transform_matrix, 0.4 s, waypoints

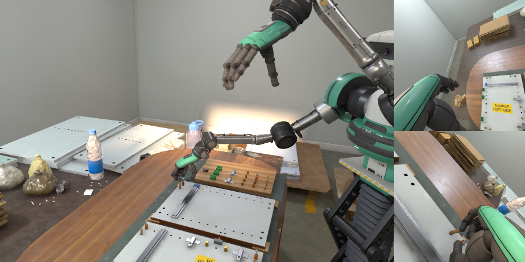R 646 -362 241, 1 -1 -100, 97 -26 1, 9, tips 18 30 106, 18 64 108, 6 44 74, -10 41 66, -21 39 59. L 598 142 768, 0 0 -100, -100 0 0, 96, tips 15 12 123, 21 -106 124, 4 -106 125, -13 -107 122, -28 -104 102. Base. Camera 883 765 884, -23 -91 -33, -97 24 2
right matrix: 0.259 0.966 0.009 0.646 0.966 -0.259 -0.006 -0.362 -0.004 0.010 -1.000 0.241; gripper: 0.009; thumb: 0.018 0.030 0.106; index: 0.018 0.064 0.108; middle: 0.006 0.044 0.074; ring: -0.010 0.041 0.066; little: -0.021 0.039 0.059
left matrix: 0.002 -1.000 -0.004 0.598 -1.000 -0.002 0.000 0.142 0.000 0.004 -1.000 0.768; gripper: 0.096; thumb: 0.015 0.012 0.123; index: 0.021 -0.106 0.124; middle: 0.004 -0.106 0.125; ring: -0.013 -0.107 0.122; little: -0.028 -0.104 0.102
base: 0.000 0.000 0.000

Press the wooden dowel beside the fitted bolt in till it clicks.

right matrix: 0.259 0.966 0.009 0.646 0.966 -0.259 -0.006 -0.362 -0.004 0.010 -1.000 0.226; thumb: 0.018 0.029 0.106; index: 0.018 0.063 0.108
left matrix: 0.002 -1.000 -0.004 0.597 -1.000 -0.002 0.000 0.142 0.000 0.004 -1.000 0.768
